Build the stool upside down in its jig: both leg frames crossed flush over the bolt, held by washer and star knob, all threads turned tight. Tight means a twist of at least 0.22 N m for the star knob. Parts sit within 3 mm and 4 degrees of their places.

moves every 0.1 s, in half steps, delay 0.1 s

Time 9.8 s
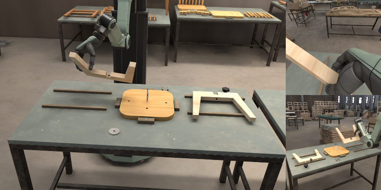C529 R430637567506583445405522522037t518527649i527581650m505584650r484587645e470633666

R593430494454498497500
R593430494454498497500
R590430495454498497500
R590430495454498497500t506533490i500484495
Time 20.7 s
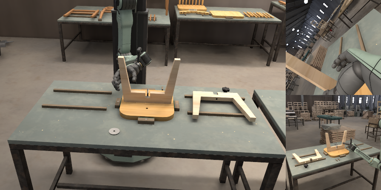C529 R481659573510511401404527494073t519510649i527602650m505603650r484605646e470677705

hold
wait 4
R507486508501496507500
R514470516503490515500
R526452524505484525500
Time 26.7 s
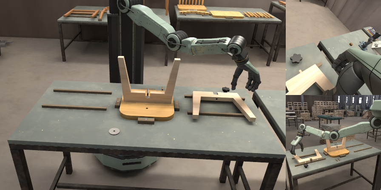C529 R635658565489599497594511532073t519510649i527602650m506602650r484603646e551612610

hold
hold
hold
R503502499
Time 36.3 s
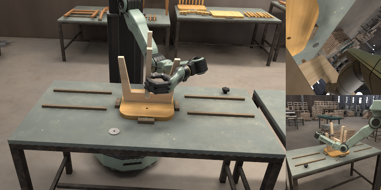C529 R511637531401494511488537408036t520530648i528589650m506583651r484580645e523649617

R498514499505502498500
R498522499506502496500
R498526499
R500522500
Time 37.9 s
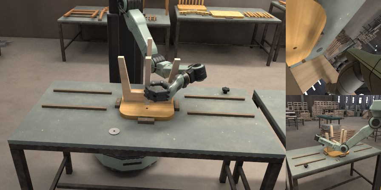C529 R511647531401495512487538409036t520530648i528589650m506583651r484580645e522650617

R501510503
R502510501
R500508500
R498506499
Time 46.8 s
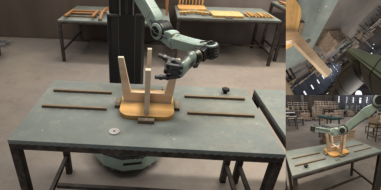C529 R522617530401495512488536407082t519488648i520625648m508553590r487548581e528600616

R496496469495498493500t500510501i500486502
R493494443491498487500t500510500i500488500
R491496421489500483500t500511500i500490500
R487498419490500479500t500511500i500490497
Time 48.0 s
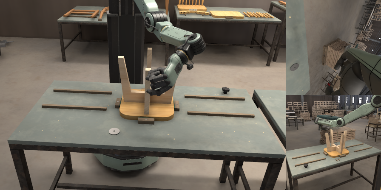C529 R508624497410543512501528404036t520518637i520594637m508553590r487548580e519583595

R451524500500494473500i500500499
R437536492502496465500
R419552483504498453500
R412562471507502447500
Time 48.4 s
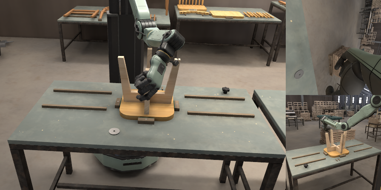C529 R495633495426567509513527405036t520518635i520593636m508553590r487548580e507595599

R417570464509504448500
R423574470506504449500
R429580481502502447500
R432578497500498448500
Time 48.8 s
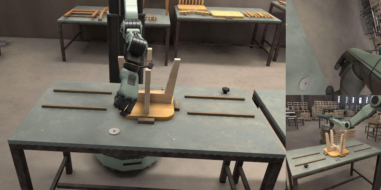C529 R479650489457589515521526406036t520518635i520593636m508553590r487548580e489594594

R435572512498496447500
R451572526495494448500
R471574535491492451500
R494572538491494460500
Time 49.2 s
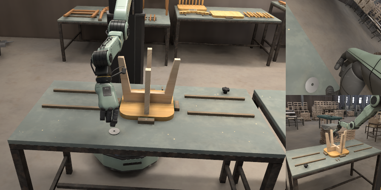C529 R468667492493599512533513407036t520518635i520593636m508553590r487548580e471596596

R514560534492496471500
R523548530494498481500
R520536522497498489500
R512520511496500494500
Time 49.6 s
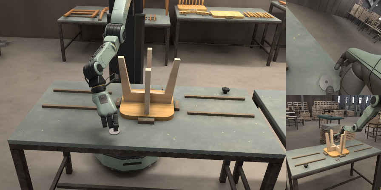C529 R472679499512599507537501407036t520518635i520593636m508553590r487548580e466602603

R506508505
R501502503500500500500
hold
hold
R500508500
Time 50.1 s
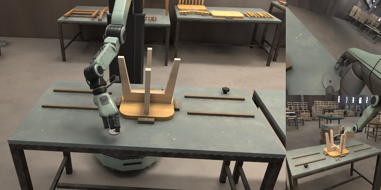C529 R473680500514599505537500407036t520518635i520593636m508553590r487548580e466604605

R500518500
R500522500
R500522500
R500518500
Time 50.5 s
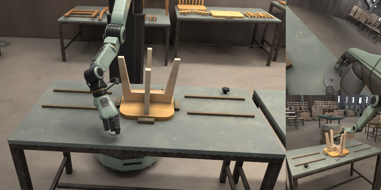C529 R473684500514599506537500407036t520518635i520593636m508553590r487548580e466603603

R502514501
R500508500
hold
hold
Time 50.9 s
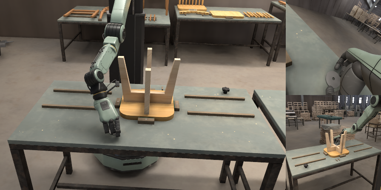C529 R473687500514599506537500407036t520518635i520593636m508553590r487548580e466601602

R500504500t501502497i501498497
R502506501t501505494i501495494
R503508499t501505495
R501506498t501504497i501496498
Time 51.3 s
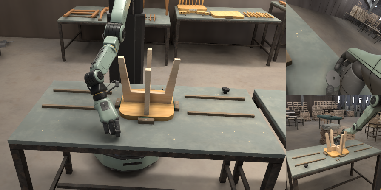C529 R473687500514599506537500407032t521521632i521591633m508553590r487548580e466601602

R500504500t501503499i501496499
R502504501i501495500
R502504501t499498502i500499500
Rt499500501i500498499m500500499r500500499
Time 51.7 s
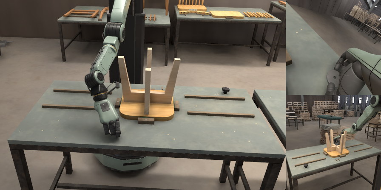C529 R473689500514599506537500407026t522524629i523586630m508553590r487548580e466600601

Rt499502501i500497499m500499496r500500497
R499504502t500503500r500500496
Rt501505498i501495500m500500496r500500496
Rm500500496r500500497
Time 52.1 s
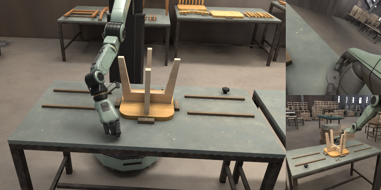C529 R473688500514599506537500407026t522524630i522585630m508552586r487548577e466600601

Rm500500496r500501497
Ri500495499m500500496r500501497
R501502503t500505498i501494499m500500497r500501497
R501490503t500506497m500500497r500501497
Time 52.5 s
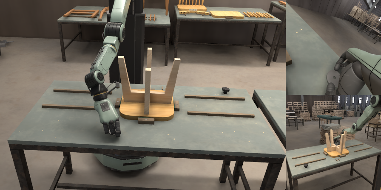C529 R473688500514599505537500407026t523524630i523585630m508552581r487549573e466600601

R499474502m500501497r500501497
R495458506500502500500
R492450516499504497500t500503499i500494498m500501498r500501498
R491450527499504497500t500502499m500501500r500501500
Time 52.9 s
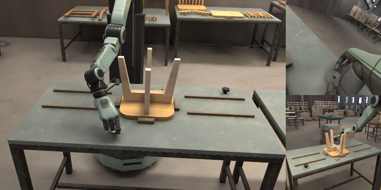C529 R473685500514599505537500407025t523525629i523586632m508553578r487550569e466605605

R493452532498506499500t499503499m500500501
R494452533498508499500m500500501
R500450536499508502500t499504498i501493497m500500499
R511446539498510504500t500505498r500500499
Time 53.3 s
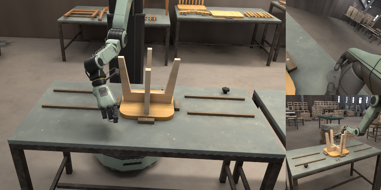C529 R471672507515599503532498405026t522525629i522586632m508554578r487551569e467614616

R519444541498512504500i501492497
R526442545499512506500m500500499
R538442549498514508500
R547444553497516510500
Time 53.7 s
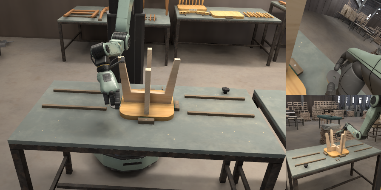C529 R474660516511599499524496403026t522525629i522586631m508554576r487551568e472621627

R557446560497516510500
R564446569496518512500
R564450577495520511500
R562458586495520509500
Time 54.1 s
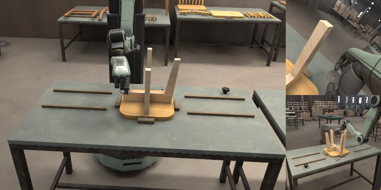C529 R484649527504600495513495401026t522525629i522586631m508554576r487551568e479627640

R556474592497516505500
R554492593500512500500
R557522577506502492500
R564550555510492485500
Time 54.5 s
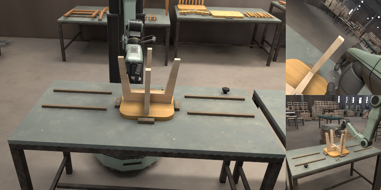C529 R496641546498600491499491400026t522525629i522586631m508554576r487551568e483631657

R556566535512488481500
R542568519511488483500
R526556511507492486500
R516538508505494489500
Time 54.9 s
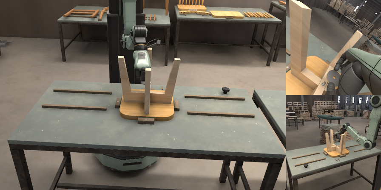C529 R510654558510600498504498400026t522525629i522586631m508554576r487551568e482632666

R508520506
hold
R500502500
hold
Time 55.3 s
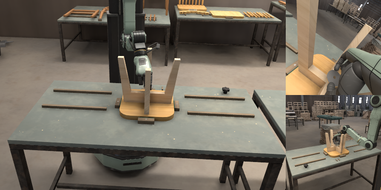C529 R512659559514599501507500400026t522525629i522586631m508554576r487551568e482632668

hold
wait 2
R498502499
R496506500
R497508501
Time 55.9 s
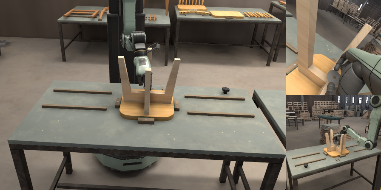C529 R512660559514599501507500400026t522525629i522586631m508554576r487551568e482632668

R500508500
R500508500
R500510500
R500510500
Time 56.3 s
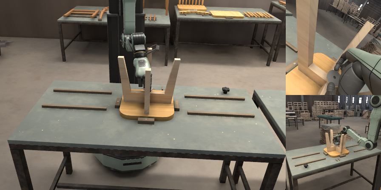C529 R512662559514599501507500400026t522525629i522586631m508554576r487551568e482632669

R500510500
R500510500
R500510500
R500512500
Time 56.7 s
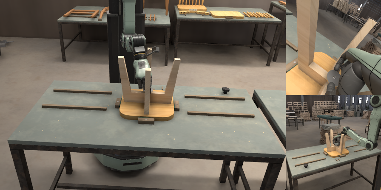C529 R512664559514599501507500400026t522525629i522586631m508554576r487551568e481632669

R500512500
R500508500
hold
hold
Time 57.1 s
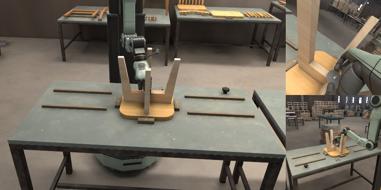C529 R512666559515599501507500400026t522525629i522586631m508554576r487551568e481632670

Rt499503499i501495498
R500500500501500498500t500501500i500499500
Rt500499500i500501500
R500498500
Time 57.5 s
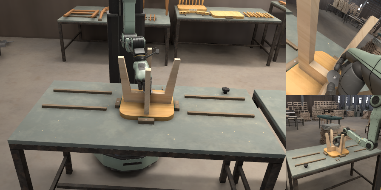C529 R512666559515599501507500400026t522525630i522586631m508554576r487551568e481632670

R500496500t500498500i500502500
R500490500t499497501i499504500m500499504r500499503
R500478500t497495506i498506505m500500507r500499506
R500464500t497494509i498507508m500500507r500499506
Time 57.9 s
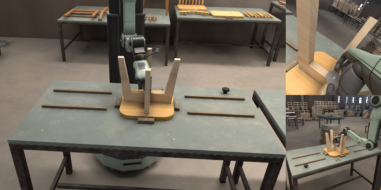C529 R512665559515599501507500400030t522522630i522589631m508553578r487551570e481632670

R500448500t497497506m500500507r500499506
R501436498t499499503m500499506r500499505
R501438498m500499505r500499504
R500452500t501500500r500499503
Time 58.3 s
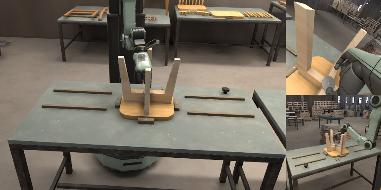C529 R512654559515599501507500400037t519517638i520595639m508553587r487549577e482632666

R500472500
hold
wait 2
Rt501499501i500501502
Rt501493506i499508507
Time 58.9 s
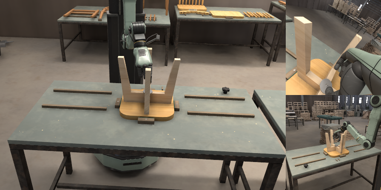C529 R512648559515599501507500400037t520518638i520596639m508552589r487548580e483632663

Rt503484510i499518510
Rt499477508i500522507
Rt495480503i501518502
Rt500488500i501510499
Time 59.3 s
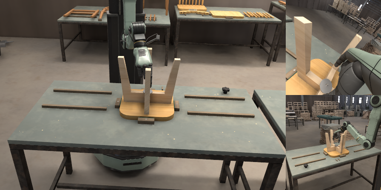C529 R512648559515599501507500400070t521496648i519619650m508552589r487548580e483632663

Rt500494499
hold
hold
Rt500499500
R503496499496498500500t500508501i500492502
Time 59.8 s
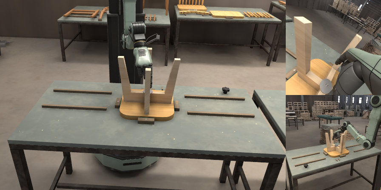C529 R512648559515599501507500400082t519488647i520625648m508552589r487548580e483632663

R509488500489496499500t500512501i500488501
R521474502480494494500t500513501i500487501
R533458501469492491500t500511500i500490500
R544444502461490489500t500510500i500490500
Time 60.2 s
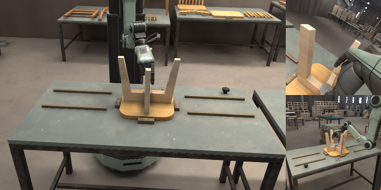C529 R515644558518598491510489401062t519501649i520611650m508552589r487548580e482632666

R552434504454488488500t500511500i500490500
R563430508451486486500t500511500i500490500
R573430510451486486500t500505500i500499500
R584440516453486487500t500502500i500496500m500500499r500500499
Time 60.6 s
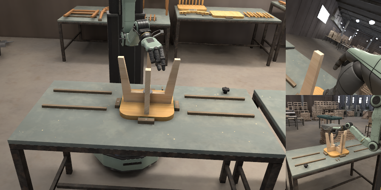C529 R528629558528587461517455412042t519514649i520599650m508552589r487548580e479632678

R593456525458486490500t500499500i500498500m500500501r499500500
R595478533466484492500t500503500i500495500m500500501r500500501
R595504538476482494500t500504500i500496500r500500501
R593528538486484497500t500504500
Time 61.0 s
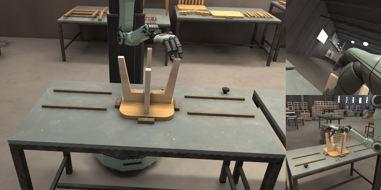C529 R548620563539571442522431431039t519515649i520596650m508552590r486548580e475631684

R588546534495488502500t500503500i500497500m500500499r500500499
R587558528503490504500t500500499i500499500
R588564525512494508500t500501500i500498500
R590568526519498512500i500501500
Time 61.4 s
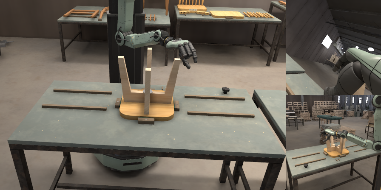C529 R568630571542571443529430434035t519518648i520593650m508552589r487548579e473631682

R590564530522504514500i500501500m500500501
R590560535526508515500
R591558537529508517500
R591556537529510517500
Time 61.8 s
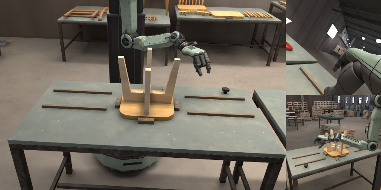C529 R587645578531584455532446422034t519519649i520593650m508552590r487548579e483632672

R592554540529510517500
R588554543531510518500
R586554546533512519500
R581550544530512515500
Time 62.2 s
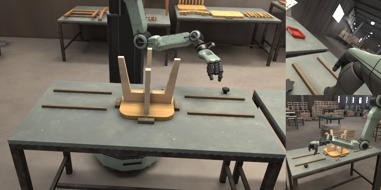C529 R607658588516595473531470410034t519519649i520593650m508552590r487548579e503629663

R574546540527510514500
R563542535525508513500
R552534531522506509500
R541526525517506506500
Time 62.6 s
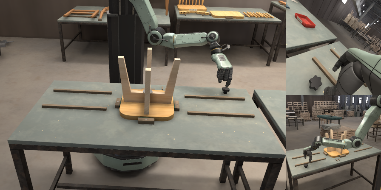C529 R622668597504600492525491404034t519519649i520593650m508552590r487548579e524621658

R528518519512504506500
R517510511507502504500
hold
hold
